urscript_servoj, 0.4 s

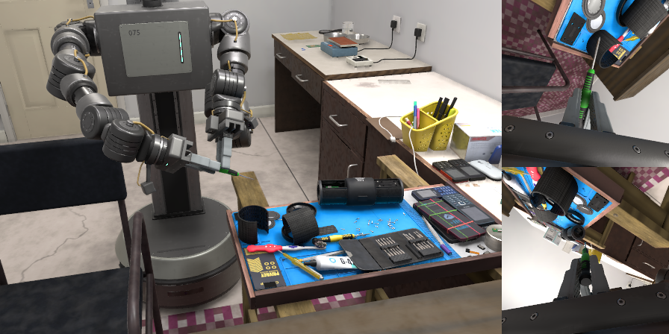R joints 88 -3 -118 32 1 58 -133, 700 111 142, -7 89 -45, -72 -36 -59, 16. L joints 41 -6 -15 100 28 -97 -82, 689 137 139, 68 -18 -71, 72 36 59, 15. Torso joints 573. Camera 1620 47 611, -88 15 -46, 18 98 -3
servoj([1.5309, -0.0543, -2.0513, 0.5577, 0.0254, 1.0208, -2.3199]) # right
rq_move(219) # right
servoj([0.7092, -0.1035, -0.2602, 1.7483, 0.4948, -1.6957, -1.4335]) # left
rq_move(221) # left
set_torso([0.573])

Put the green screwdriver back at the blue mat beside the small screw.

servoj([1.5303, -0.0549, -2.0514, 0.5566, 0.0254, 1.0205, -2.3200]) # right
rq_move(177) # right
servoj([0.7092, -0.1040, -0.2592, 1.7492, 0.4948, -1.6968, -1.4346]) # left
rq_move(255) # left
